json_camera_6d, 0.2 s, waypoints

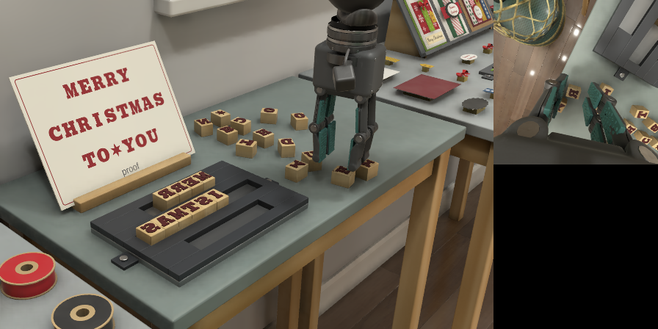R 131 -22 878, -2 90 44, -86 -24 45, 39. Camera 1195, 2 -89 -45
{"arm": {"position": [0.131, -0.022, 0.878], "rotation": [-0.507, 0.376, -0.776, -0.862, -0.239, 0.447], "gripper": 0.039}}

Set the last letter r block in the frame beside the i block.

{"arm": {"position": [0.130, -0.003, 0.887], "rotation": [-0.512, 0.374, -0.773, -0.859, -0.240, 0.453], "gripper": 0.039}}
